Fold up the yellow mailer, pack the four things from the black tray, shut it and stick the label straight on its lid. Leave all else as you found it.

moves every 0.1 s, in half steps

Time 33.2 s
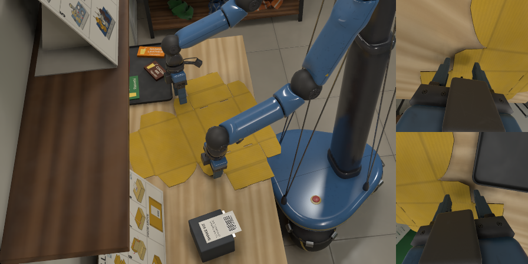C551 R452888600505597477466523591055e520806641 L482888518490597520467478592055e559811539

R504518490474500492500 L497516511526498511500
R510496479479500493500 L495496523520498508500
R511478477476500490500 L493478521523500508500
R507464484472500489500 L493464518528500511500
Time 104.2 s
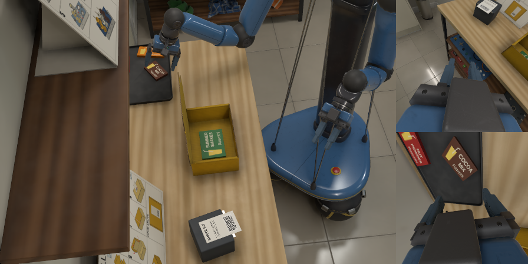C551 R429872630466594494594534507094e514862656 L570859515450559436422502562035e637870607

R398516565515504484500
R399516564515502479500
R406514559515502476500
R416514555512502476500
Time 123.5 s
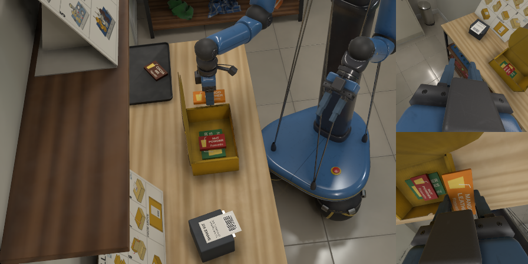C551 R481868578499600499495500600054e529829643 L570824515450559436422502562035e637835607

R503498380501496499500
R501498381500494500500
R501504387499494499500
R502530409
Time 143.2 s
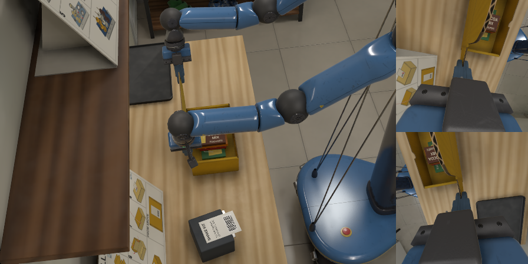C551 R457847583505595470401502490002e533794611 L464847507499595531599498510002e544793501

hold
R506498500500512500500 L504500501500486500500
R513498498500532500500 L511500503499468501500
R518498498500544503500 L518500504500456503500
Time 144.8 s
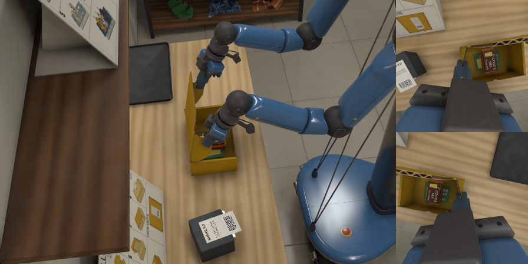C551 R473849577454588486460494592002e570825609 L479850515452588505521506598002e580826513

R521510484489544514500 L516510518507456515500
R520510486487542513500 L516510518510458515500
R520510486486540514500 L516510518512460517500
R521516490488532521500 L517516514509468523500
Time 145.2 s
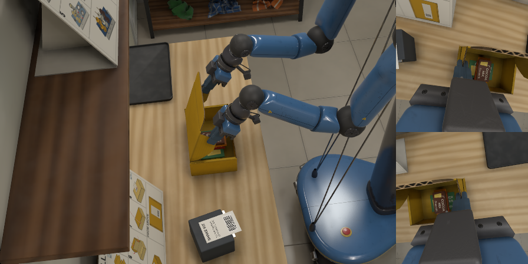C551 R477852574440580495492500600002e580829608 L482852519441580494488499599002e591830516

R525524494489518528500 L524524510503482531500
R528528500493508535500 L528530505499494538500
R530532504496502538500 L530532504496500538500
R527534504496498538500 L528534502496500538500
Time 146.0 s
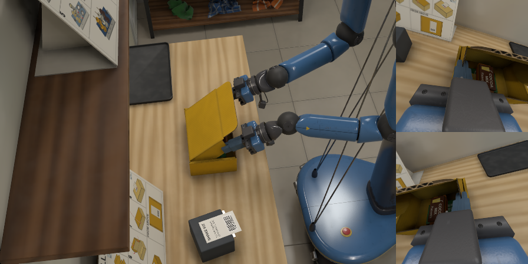C551 R487866575407535493495505600002e608835621 L492866520407535489486494599002e624835513

R507524501496502521500 L508524500497498520500
R506520503497500517500 L506520497497498517500
R506518503499500516500 L504518499499500516500
R504514501499500513500 L504514501499500513500
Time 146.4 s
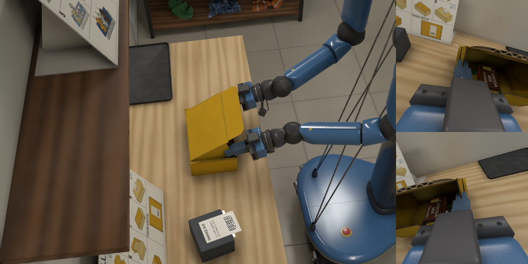C551 R488870575403522493494505600002e610835622 L493870520403522489487494599002e625835513

hold
hold
hold
R500500500500500500520 L499500501500500500520
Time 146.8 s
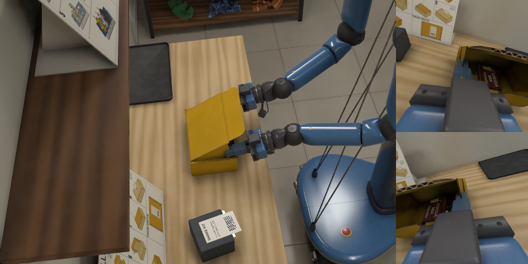C551 R488870575403521493494505600002e609835622 L493870521403521488487494599002e625835513

hold
hold
hold
hold
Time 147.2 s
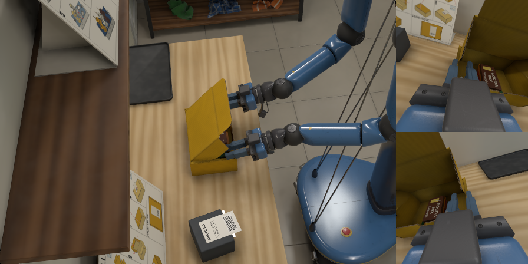C551 R488871575403521493494506600022e609835621 L493871521403521488487494599022e625835513

hold
R511494500500500497500 L508496494501500496500
R530486498500500494500 L518492487500500489500
R545480497501500493500 L527490484500500486500
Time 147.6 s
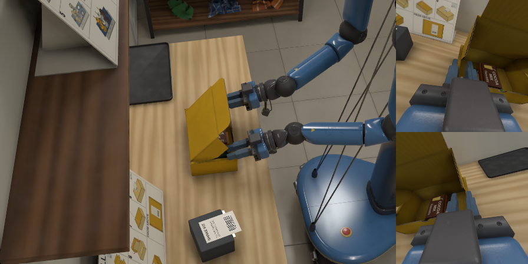C551 R492869575403524493494506600022e612835623 L495870519404526488487495599022e627835512

R544478498503500491500 L525488483500500483500
R528480497503500489500 L510490479498502479500
R515484493503498489500 L494494475500504477500
R508484491503498489500 L488496475501504476500
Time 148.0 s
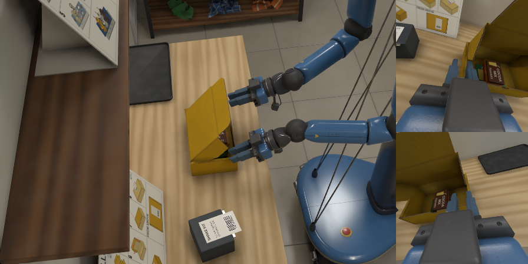C551 R499864573406532492493504600022e616835627 L497868514409541490487497599022e630835513

R508484491501500487500 L490496476500504475500
R511484491501500487500 L491494475498504476500
R517474488503498483500 L483492466495512470500
R527464484504498476500 L467490457491526461500
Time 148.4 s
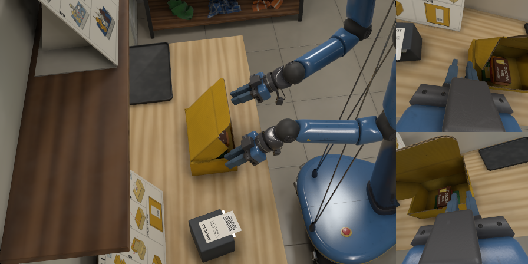C551 R502859571410544492493503600022e616835627 L493866507420560495495501600022e623835514

R531456480507498470500 L454490455484538459500
R529452476508496466500 L444492460480550466500
R525448471507496465500 L437496470480558475500
R522438469505498463500 L436496480481562479500
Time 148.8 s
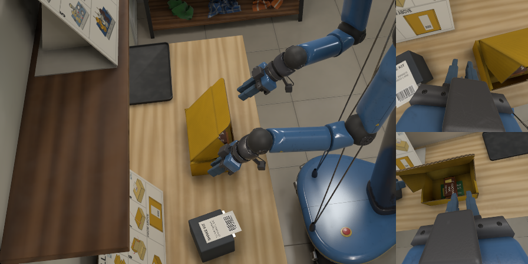C551 R509848565425565493491500600022e610835622 L481865499438577514536513592022e598832509

R515428467504498465500 L436496491480564483500
R502418463504500467500 L432498504480564486500
R488418461505502472500 L431500516480562489500
R473426459504502476500 L430502526481560490500
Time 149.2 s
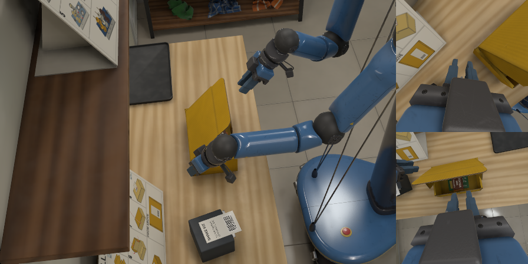C551 R508831557442581494490500599022e592832606 L465865501457586527576519562022e572821503

R460446458501500482500 L435506535484558493500
R444478460501500490500 L445508545486552495500
R444502465 L460514559487544496500
R467504482 L481522577490534496500
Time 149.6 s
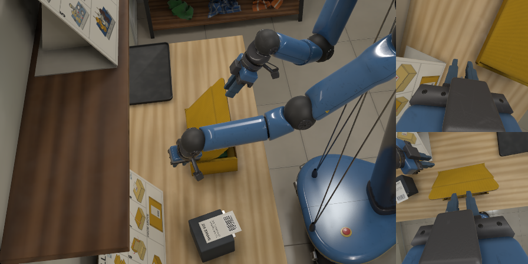C551 R497827548448585495490499599022e577825594 L454868512472590532594519527022e550802503

L498528591491524497500
L507530596494518500500
L508526583496514499500
L505514544
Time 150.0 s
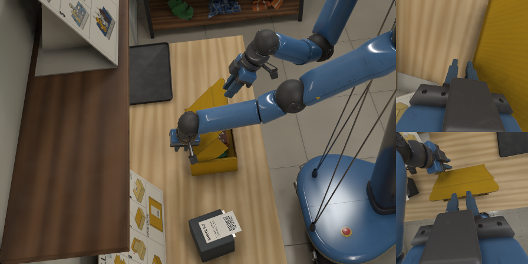C551 R497827549447585495490500599022e577825593 L455874531478592532597519513022e544795513

L499502510500502500500
hold
hold
hold
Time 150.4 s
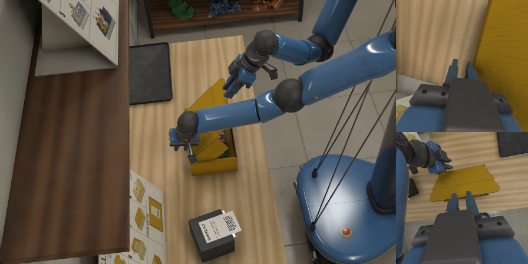C551 R497827548447585495490499599022e577825593 L455874531478592532597519513022e544794513

R501498501
hold
R500498503
hold
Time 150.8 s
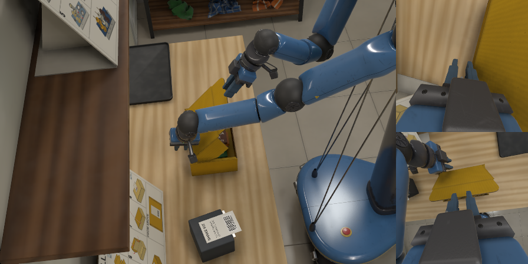C551 R497827549447585495490500599022e576825593 L455874532478592532597519513022e544794513

hold
R501518499500500500478 L504504499500500503478
R501532499 L508508500
R499530499 L511510500
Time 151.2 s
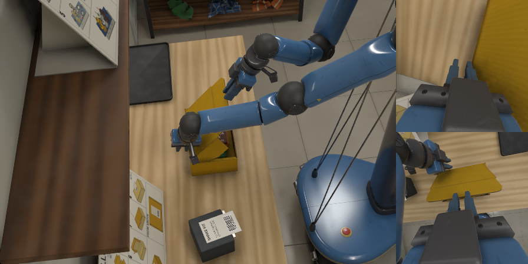C551 R497831548447585495490499599009e578826594 L456875531477592532597520513012e546797513

R497524500 L510510501
R516536501 L510512501500500506500
R540552502 L510510501499500510500
R544560504 L508504500499500510500
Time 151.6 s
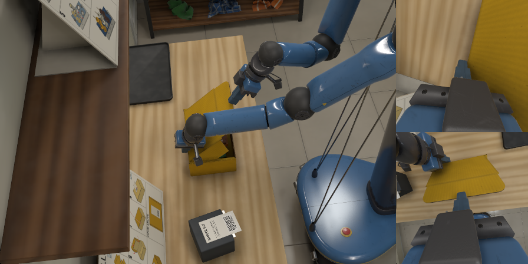C551 R502840549447585495490499600000e583828598 L458877531472591531596525513000e551804513

R531560502 L506500500499500510500
R517562503 L506502503499500507500
R503564500 L506504503500500506500
R487568496 L506506503501500504500
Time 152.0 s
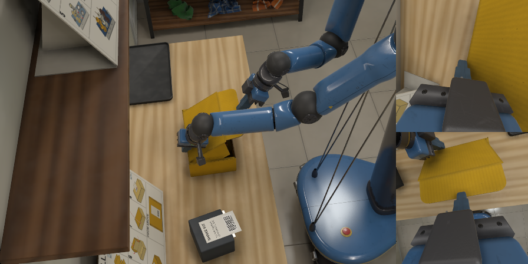C551 R507853550448585495490499599000e590832604 L458876531465589530594533513000e556809513

R476568493 L509508503500500506500
R473560493 L507508504500500511500
R476548496 L506506503499500516500
R479534496499500501500 L506506503499500516500
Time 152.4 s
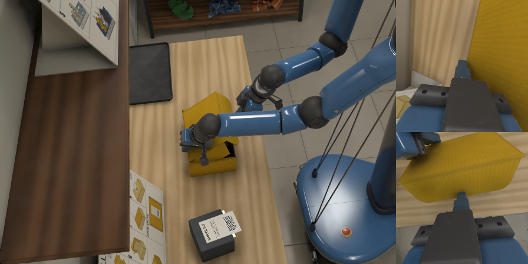C551 R503864549448585495490499599000e591832605 L458876531457585529590541512000e563815514

R477526497 L506508503500500511500
R477518497 L506508503502500510500
R480516497 L504508501500500511500
R486518497 L504508501499500516500
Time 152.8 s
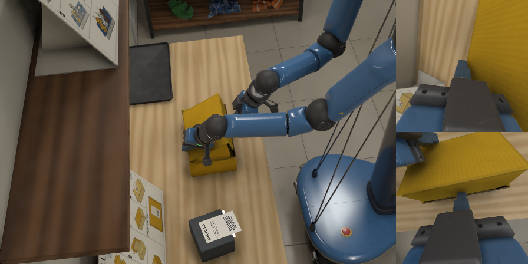C551 R499869549448585495490500600000e589831604 L458875531449581529586550512000e567819514

R490520499 L503508503500500520500
R496516499 L503508503502500518500
R499516499 L501508501499500516500
R500516500 L501508501499500516500
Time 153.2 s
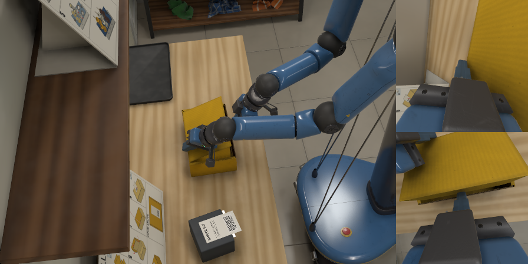C551 R499874548448585495490500600000e589831604 L458875531437573528577563510000e574823514

R503512500 L501502499500498514500
R516484501499500504500 L500476477503498508500
R525452502499500507500 L497446455506494503500
R511426500500500506500 L505440449516480498500
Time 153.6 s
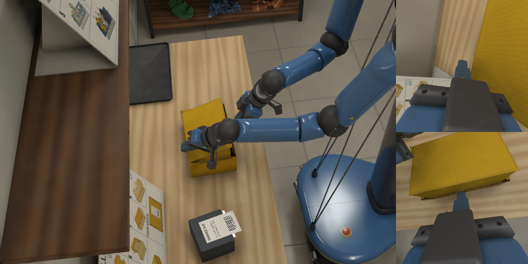C551 R502870549445584494490500600000e592832606 L458869526433569527574566513000e577825513

R483418497 L521454453528466494500
R449446495 L532468456535458492500
R429488492 L535478456539452491500
R445524494 L536484457542448488500
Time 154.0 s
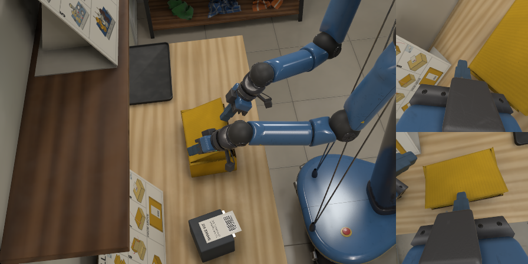C551 R493859548445583495490500600000e585830601 L464861516429566523567554551000e585828510

R475546498 L538482458542448488500
R499554501 L539480460541448490500
R511554503 L542482460542448491500
R510544501 L543484458545450491500
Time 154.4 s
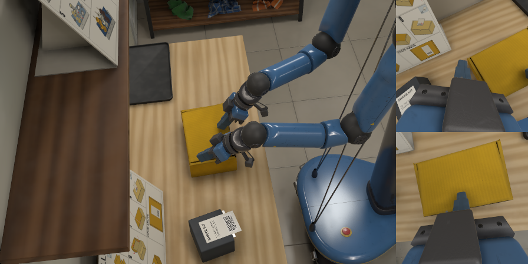C551 R490871548444583495490500600000e584829601 L474856506426566515538522590000e594831510

R507532501 L540486456547452489500
R503518500 L538488456547454489500
L538492456549456489500
L538494453552458492500
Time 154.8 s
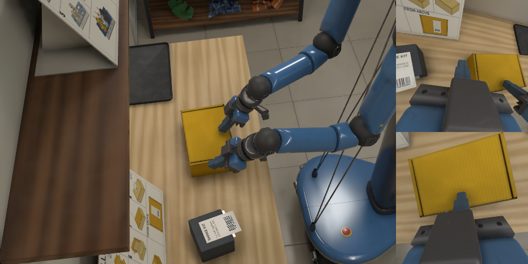C551 R491874548445583495490500600000e585830601 L483854495427567514504483598000e600833509

L539496451554460494500
L539496451556464494500
L538500450558466495500
L535502447558468498500
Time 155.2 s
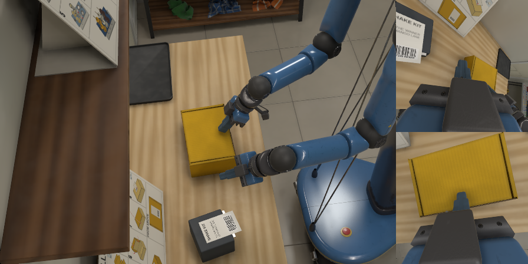C551 R491874548445583495490500600000e585830601 L492853484424562522476443579000e605834507

L533504449559472499500
L533504449561474501500
L535504447561474503500
L535506447561474503500
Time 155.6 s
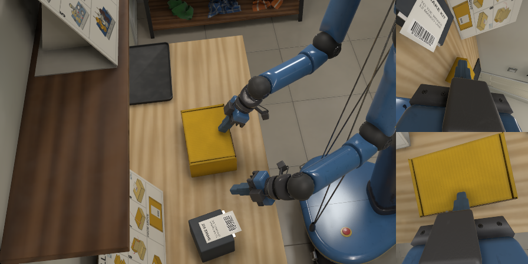C551 R491874548445583495490500600000e585830601 L499854472418548532465414538000e608834505

L533506446562474502500
L532504444561474503500
L530502446557476505500
L518502467534486502500
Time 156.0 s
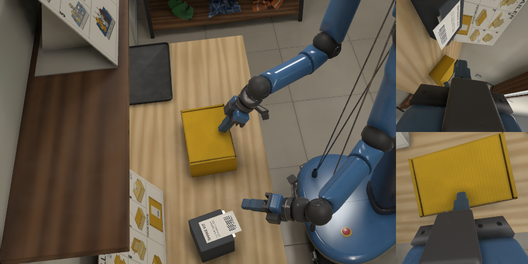C551 R491874548445583495490500600000e585830601 L506855460411531534464407491000e610834502

L504500490511496500500
L500500500
hold
hold
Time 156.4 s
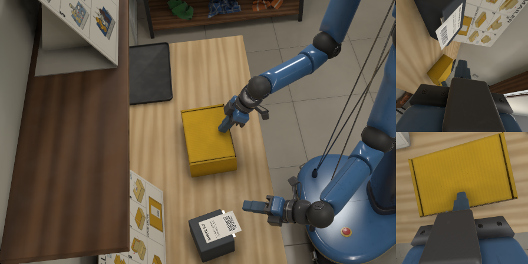C551 R491874548445583495490500600000e585830601 L506855460411530534464407489000e610834502

hold
hold
R499500499
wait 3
L499536501496498510530
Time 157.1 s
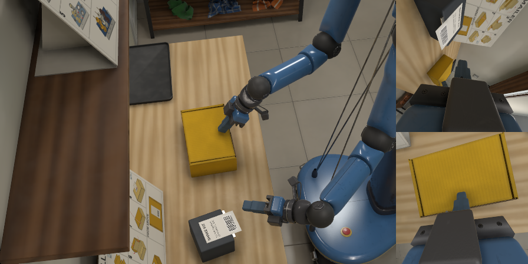C551 R490874547445583495490500600000e585830601 L506855460411530534464407489000e610834502

L497572500493494518500
L496582499493494521500
L493574496493494521500
L480550492495496514500
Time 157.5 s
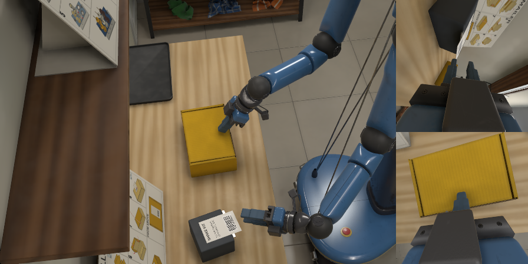C551 R490874547444583495490500600000e585830601 L505872460406517529480402492030e608833500

L469526489496498507500
L464510488
L467504488499500501500
L480500492
